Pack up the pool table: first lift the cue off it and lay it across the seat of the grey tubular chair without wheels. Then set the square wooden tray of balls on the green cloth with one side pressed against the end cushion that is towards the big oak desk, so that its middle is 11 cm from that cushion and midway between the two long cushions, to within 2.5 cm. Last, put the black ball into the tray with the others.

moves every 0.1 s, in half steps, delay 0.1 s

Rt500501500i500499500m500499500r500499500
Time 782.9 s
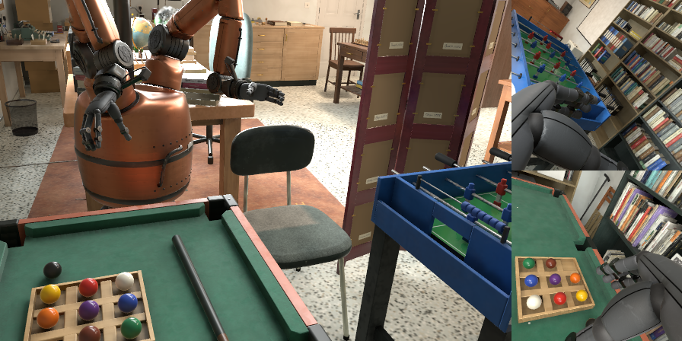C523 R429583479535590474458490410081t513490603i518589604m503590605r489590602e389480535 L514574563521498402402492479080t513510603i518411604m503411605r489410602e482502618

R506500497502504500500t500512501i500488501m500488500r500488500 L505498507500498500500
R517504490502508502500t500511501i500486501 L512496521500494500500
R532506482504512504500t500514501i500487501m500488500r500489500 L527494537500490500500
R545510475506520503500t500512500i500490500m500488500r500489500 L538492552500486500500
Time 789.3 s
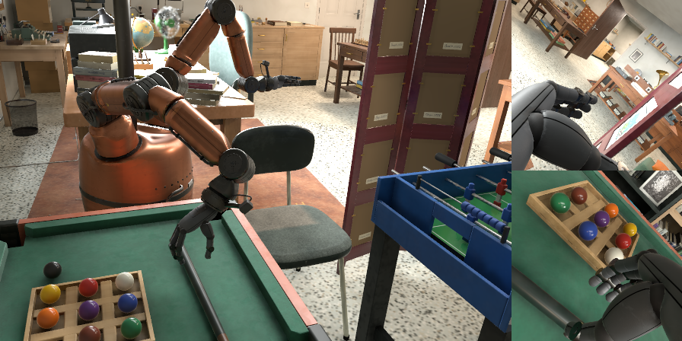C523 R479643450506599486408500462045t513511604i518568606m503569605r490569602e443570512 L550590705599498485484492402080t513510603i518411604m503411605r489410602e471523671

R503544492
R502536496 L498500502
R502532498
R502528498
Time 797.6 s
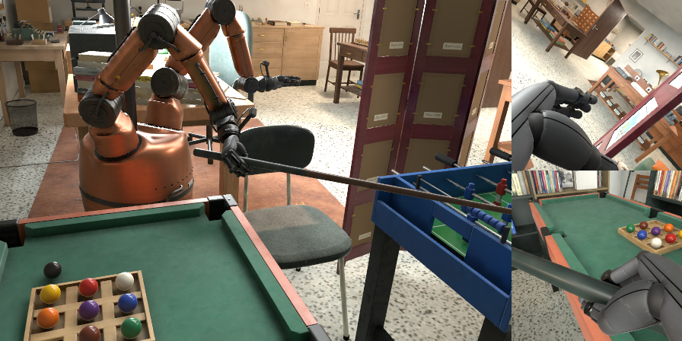C523 R507616533569565469461499408000t513538601i518542605m505540603r490543600e442528553 L550590705599498485484492402080t513510603i518411604m503411605r489410602e471523672

R529498595500472498500
R528498597500474498500
R528500597500474498500
R527500595500474498500
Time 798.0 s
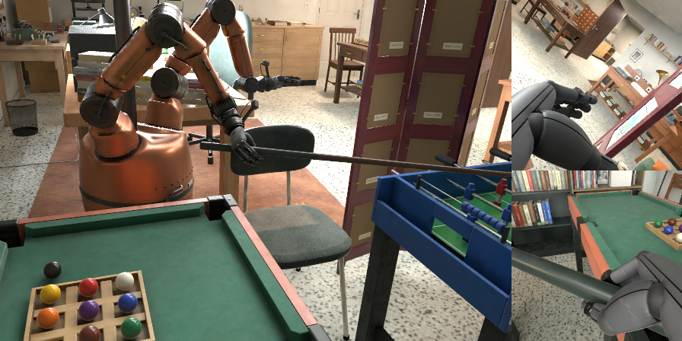C523 R513616552573566482478499403000t513538601i518542605m505540603r490543600e445529561 L550590705599498485484492402080t513510603i518411604m503411605r489410602e471523672

R525502596500474498500
R526504598500474498500
R526504598500474498500
R524504598500474498500
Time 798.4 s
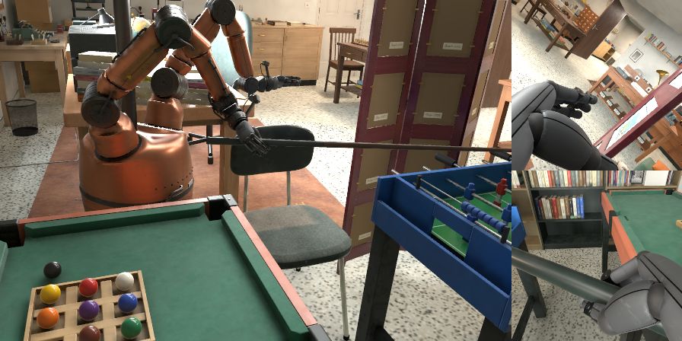C523 R518617574575566497497499400000t513538601i518542605m505540603r490543600e449531569 L550590705599498485484492402080t513510603i518411604m503411605r489410602e471523672

R522506598500474498500
R519508596500474498500e518518532
R519508596500474498500
R519506596500474498500
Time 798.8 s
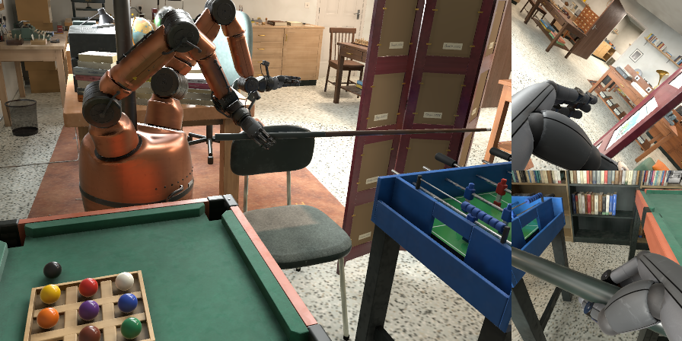C523 R523620599573567514520499402000t513538601i518542605m505540603r490543600e452535578 L550590705599498485484492402080t513510603i518411604m503411605r489410602e471523672

R519506596500476496500
R519508594502476496500
R516508583502478498500
R514506569502482498500
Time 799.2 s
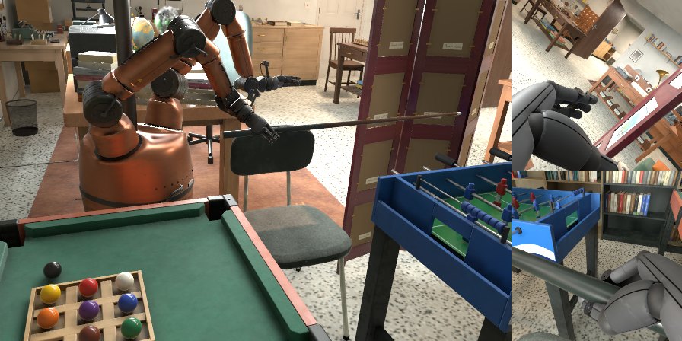C523 R527622620570567527537499407000t513538601i518542605m505540603r490543600e455540586 L550590705599498485484492402080t513510603i518411604m503411605r489410602e471523672

R510502551502486498500
R506500534500490498500
R502500516
R500498504502500496500
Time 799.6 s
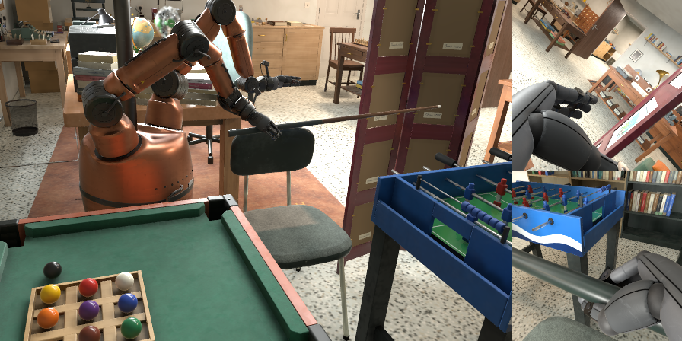C523 R528623628567567532544499410000t513538601i518542605m505540603r490543600e455542590 L550590705599498485484492402080t513510603i518411604m503411605r489410602e471523672

R500496498504500496500
hold
hold
R496512500
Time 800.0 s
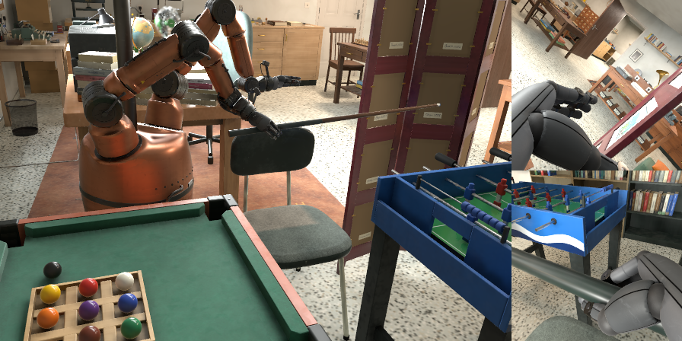C523 R528623628568566532544499410000t513538601i518542605m505540603r490543600e455542589 L550590705599498485484492402080t513510603i518411604m503411605r489410602e471523672

R494530499
R492550497
R489564495502502498500
R485580496
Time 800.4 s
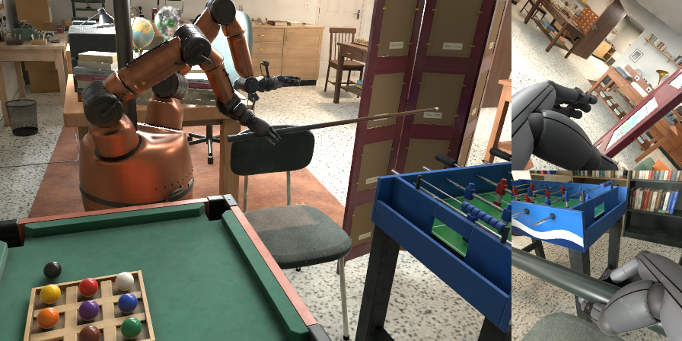C523 R527631628568566532543499410000t513538601i518542605m505540603r490543600e459548592 L550590705599498485484492402080t513510603i518411604m503411605r489410602e471523672

R485590494
R483596494500500500500
R483598494
R483598494
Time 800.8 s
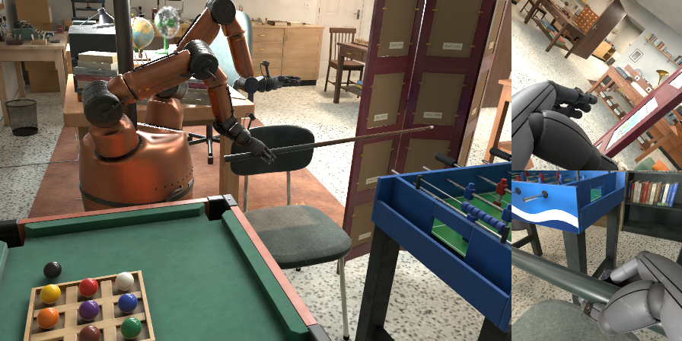C523 R524652626567567532543500410000t513538601i518542605m505540603r490543600e464562597 L550590705599498485484492402080t513510603i518411604m503411605r489410602e471523672

R483596496500502498500
R481596494
R481596496500500500500
R483596496500500502500
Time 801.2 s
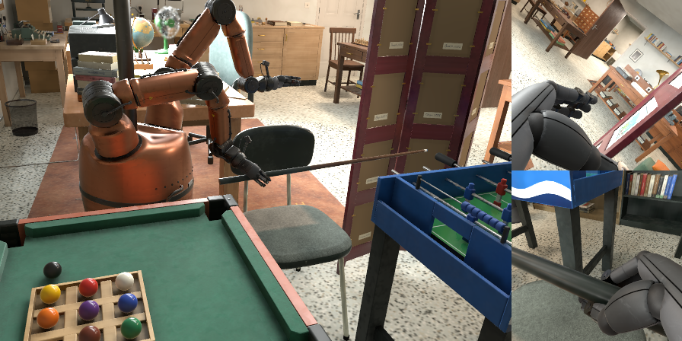C523 R520674625567567531542500409000t513538601i518542605m505540603r490543600e467580602 L550590705599498485484492402080t513510603i518411604m503411605r489410602e471523672

R483596494500500504500
R483596494498500504500
R483594496497500506500
R487582495497500506500t506523487r500499500
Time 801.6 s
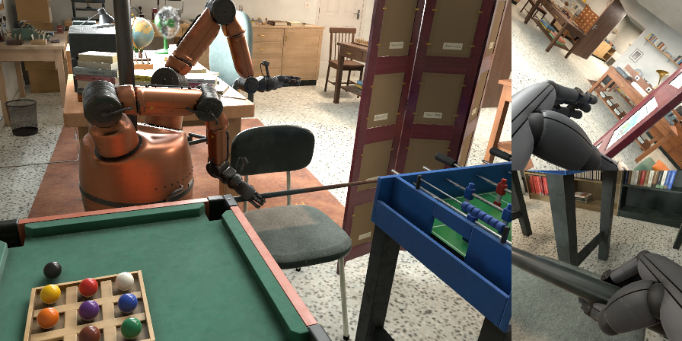C523 R516699624563572529542500409000t513538601i518542605m505540603r490543600e465599604 L550590705599498485484492402080t513510603i518411604m503411605r489410602e471523672

R489570495499500506500
R492552497499500508500
R496536498497500510500
R498526500495500513500
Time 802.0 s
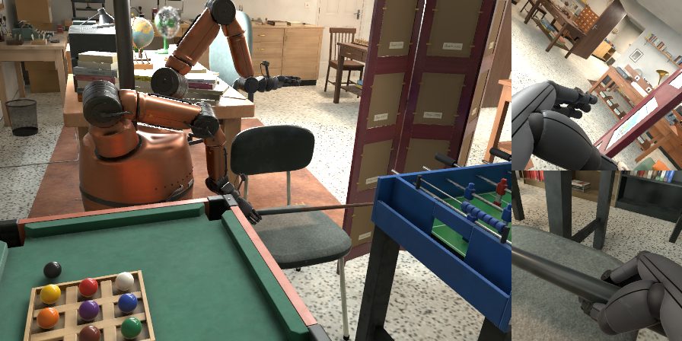C523 R514712623557577527541501409000t513538601i518542605m505540603r490542600e463609604 L550590705599498485484492402080t513510603i518411604m503411605r489410602e471523672

R500524500494500517500
R502522500494500519500
R502520502494500519500
R500520502494500521500i498479489m499495497r500499500
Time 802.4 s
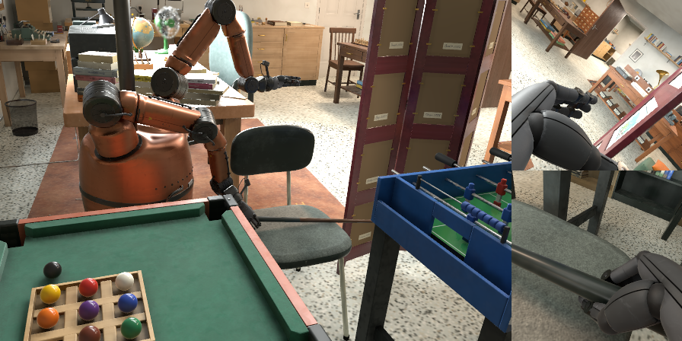C523 R514717623547585523541502409000t513539601i518542605m505540603r490542600e463612603 L550590705599498485484492402080t513510603i518411604m503411605r489410602e471523672

R502518500494500521500m499494497
R502514500494498517500t506522487i497479489
R500512502495498513500t505517491i498484492m501495498
Rt502506498i500495498m501499500
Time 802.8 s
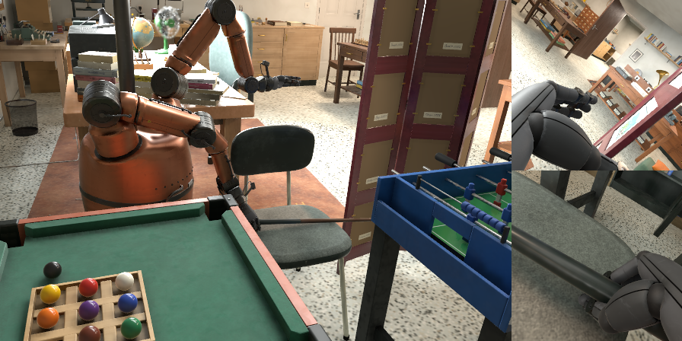C523 R514721623534592519541504409000t512540600i518541605m502539602r490541600e462616602 L550590705599498485484492402080t513510603i518411604m503411605r489410602e471523672

Rt501499500i500502500m501502500r500502500
R498500500500500500500t500497500i500505501m500504500r500505501
Rt500495500i500506500m500506500r500504500
Rt500478502i500519499m499519502r499522502
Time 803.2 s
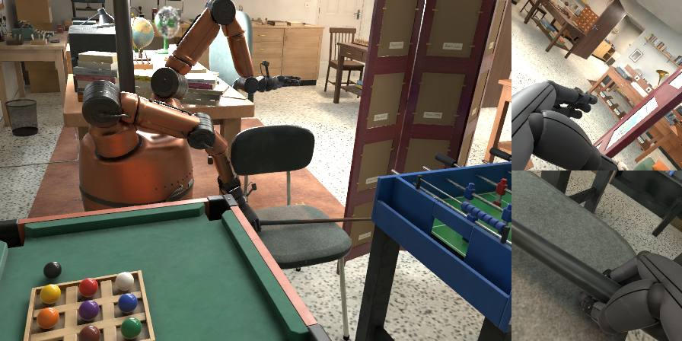C523 R514721623533593519541504409000t512538601i519545606m503541603r490543600e462616602 L550590705599498485484492402080t513510603i518411604m503411605r489410602e471523672

Rt500469503i499523498m499522502r499523502
Rt501468502i498522497m500517502r500523501
Rt501483501i498512499m501510501r500518500
Rt500500501i500501500m501504500r500516499
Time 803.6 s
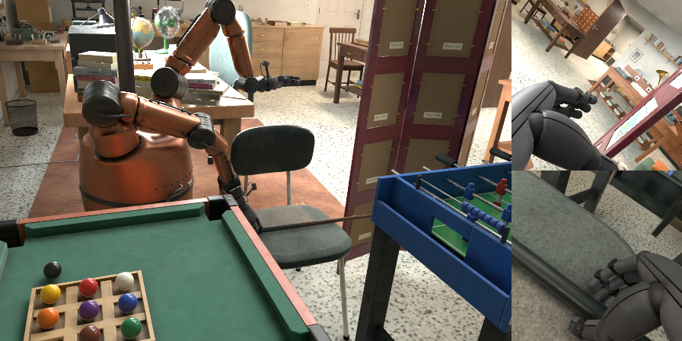C523 R514721623533593519541504409046t513507604i517569604m502563605r490564601e462616602 L549590705599498485484492402080t513510603i518411604m503411605r489410602e471523672

Rt500508501i501496502r500512500
Rm500501500r499508500
Rt500504500r499502501
Ri500499500r499499501
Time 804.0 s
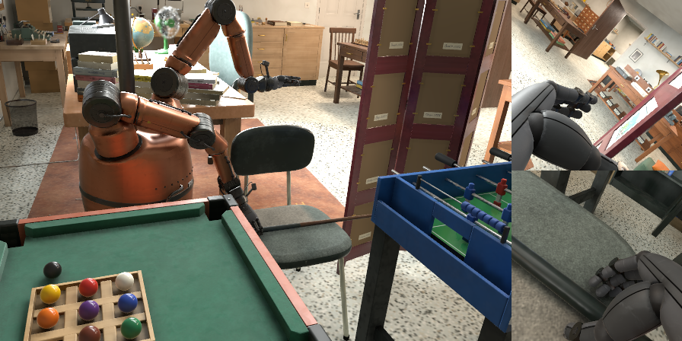C523 R514721623533593518541504409041t513513605i518566605m503566605r490576601e462616602 L549590705599498485484492402080t513510603i518411604m503411605r489410602e471523672

Rr499497502
Rr499496501
R500502500r499495501
hold
Rr499494501
Rr499493501
R498496502r499491501 L500492500
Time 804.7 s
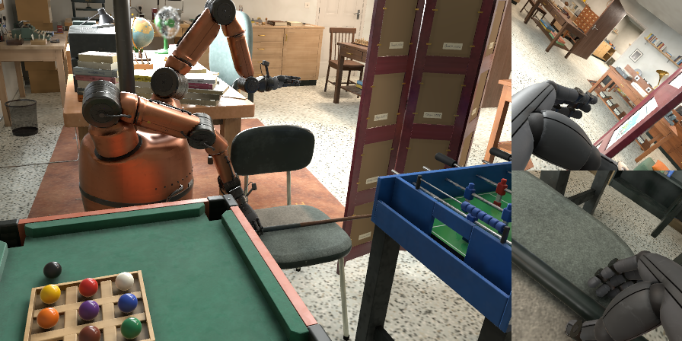C523 R514721623533593518541503409041t513513605i518566605m503566605r489572602e462616602 L549590705599498484484492402080t513510603i518411604m503411605r489410602e471523672

R498486502r499490500e500484500 L500482500e500482500
R500470502r500493500e498472500 L500470500e506468497
R502456500r501499500e500458500 L500458498e504460498
R500450498r501502500e504450500 L500450498e492454501
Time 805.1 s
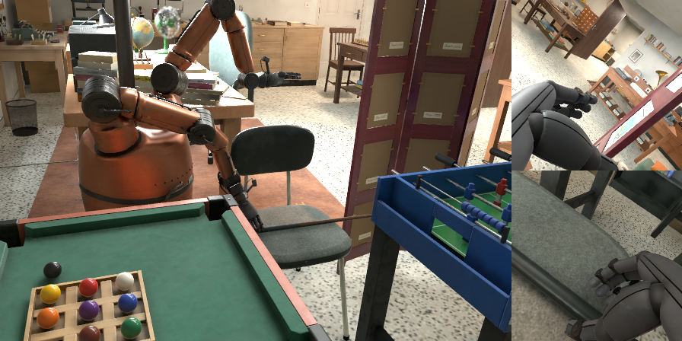C523 R514715623533593519541504409040t513513605i518566605m503566605r489564603e462610602 L550584705599498484484492402080t513510603i518411604m503411605r489410602e471517671

R500446500e506446499 L498446500e488452503
R500454500e502454500 L498454502e496456502
R500460500e500460500 L500458500e502460500
R500460500e500462500 L500460500e502460500
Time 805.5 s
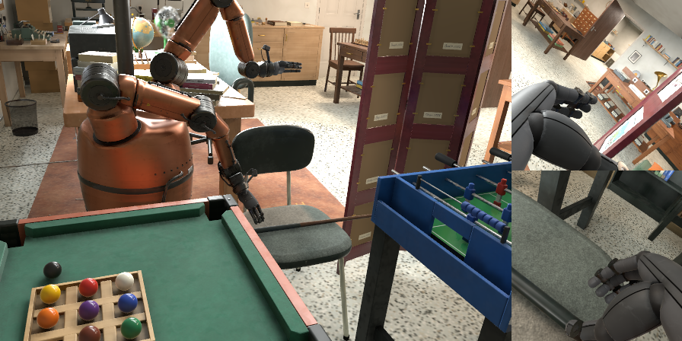C523 R514704623533593519541504409040t513513605i518566605m503566605r489566602e462599602 L550573705599498484484492402080t513510603i518411604m503411605r489410602e469507672

R498458500e500460500 L498458500e500460500
R498458500e500460500 L498458500e500460500
R500460500e500460500 L500460500e502460500
R500462500e498462500 L500460500e502462500
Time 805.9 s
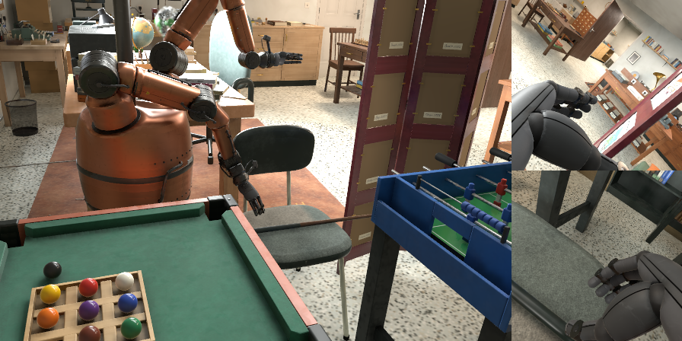C523 R514694623533593519541504409040t513513605i518566605m503566605r489566602e463590602 L550563705599498484484492402080t513510603i518411604m503411605r489410602e469498672

R500460500e500460500 L500460500e500460500
R500460500e500460500 L500460500e500462500
R500460500e500460500 L500460500e500462500
R500462500e498464500 L498462500e502462500
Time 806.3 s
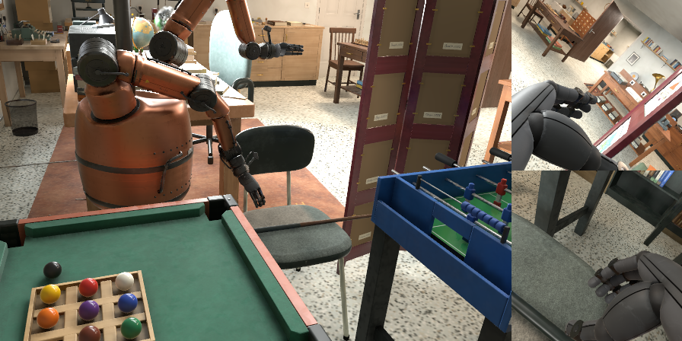C523 R514685623533593519541504409040t513513605i518566605m503566605r489566602e462581602 L550554705599498485484492402080t513510603i518411604m503411605r489410602e469489672

R500466500e496468500 L498466500e508464499
R498476500e494478501 L500476498e514472496
Re496490500 L500488498e510486497
L500498500
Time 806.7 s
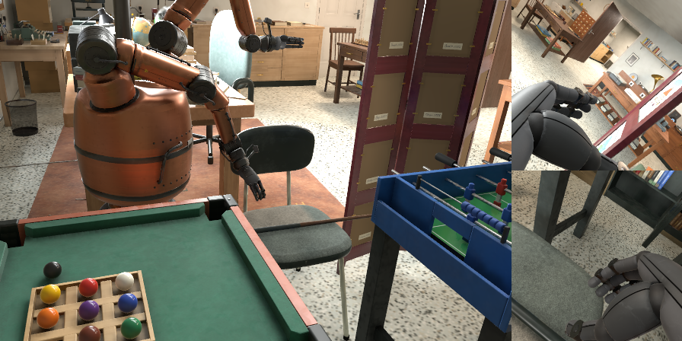C523 R514682623533593519541504409040t513513605i518566605m503566605r489566602e461576602 L549550705599498485484492402080t513510603i518411604m503411605r489410602e472483671

R500500498
hold
hold
R499484494t500497500i500503500m500504500r500504500
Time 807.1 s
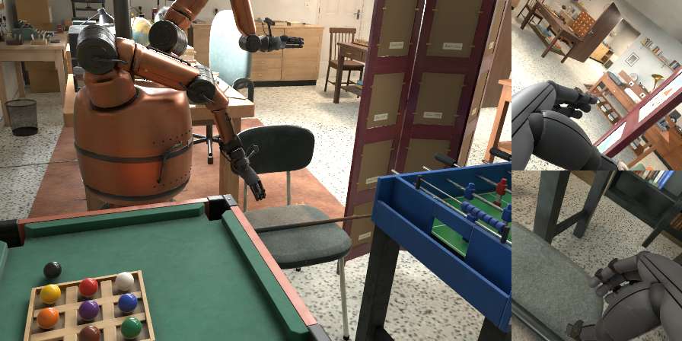C523 R514681623533593519541504409040t513513605i518566605m503566605r489566602e462576602 L550550705599498485484492402080t513510603i518411604m503411605r489410602e471483671

R498466486498502500500t500485500i500515500m500516500r500515500
R497448476496504502500t500477499i500523499m500522500r500520500
R497434470496504502500m500519500r500517499
R498418462496504502500r500509499
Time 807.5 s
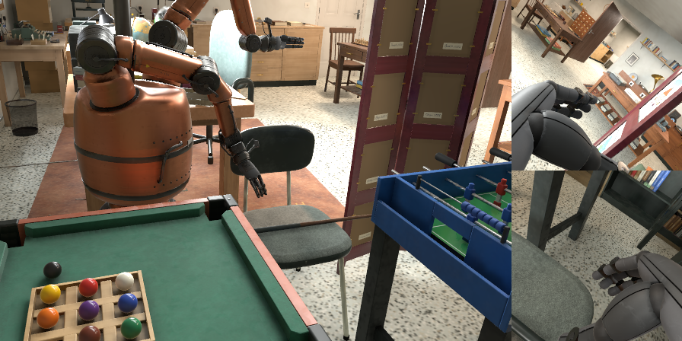C523 R514671618532593516539503408081t513493604i518587605m503586606r489585603e467564598 L550550705599498484484492402080t513510603i518411604m503411605r489410602e471483671

R497408458494506503500r500506499
R497404456494506503500
R495404456495506505500r500502500
R492406451495506505500
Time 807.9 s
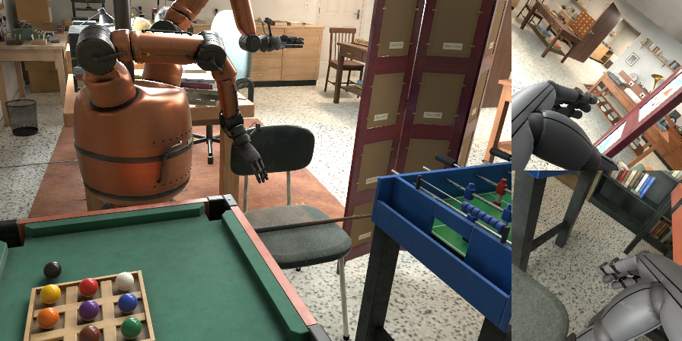C523 R513647607531595511535499406081t513490603i518589604m503589606r489590602e470543591 L550550705599498484484492402080t513510603i518411604m503411605r489410602e471483671

R492410447492506503500
R489418439492506503500
R484424429493506505500
R479436420493508505500
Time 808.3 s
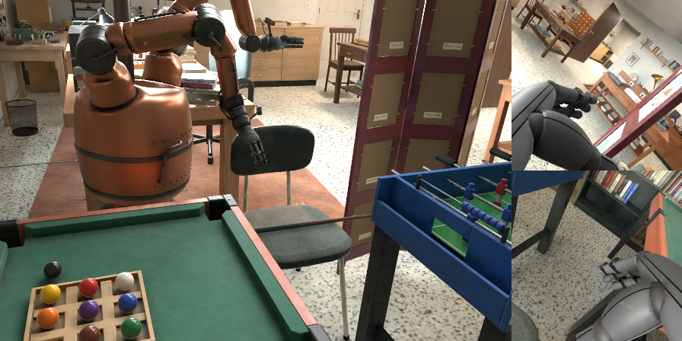C523 R511632595529596505532496405081t513490603i518589604m503589606r489590602e469525581 L550550705599498484484492402080t513510603i518411604m503411605r489410602e471483671

R476450412491508505500
R471464407491508505500
R469476405491508505500
R466486403491508505500
